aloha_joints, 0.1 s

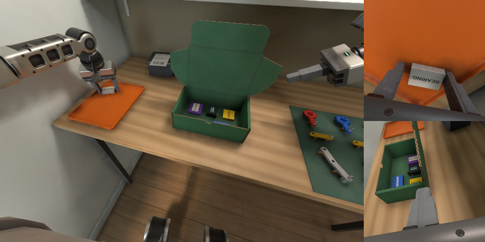R joints 88 59 -87 72 -35 73 -78, 528 -241 163, 10 84 -53, 99 -12 0, 0. L joints 82 51 -85 66 80 -78 36, 568 400 18, 17 6 -98, -35 94 0, 61. Torso joints 319. Base. Head 9 49. Camera 117 12 390, 65 11 -75, 16 -99 0
[1.424, 0.891, -1.491, 1.149, 1.398, -1.357, 0.630, 0.56, 1.539, 1.021, -1.519, 1.265, -0.618, 1.274, -1.358, 0.00, 0.319, 0.000, 0.000, 0.000, 0.160, 0.848]

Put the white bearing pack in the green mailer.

[1.424, 0.891, -1.490, 1.148, 1.398, -1.358, 0.630, 0.31, 1.539, 1.021, -1.519, 1.265, -0.618, 1.275, -1.358, 0.00, 0.319, 0.000, 0.000, 0.000, 0.157, 0.847]
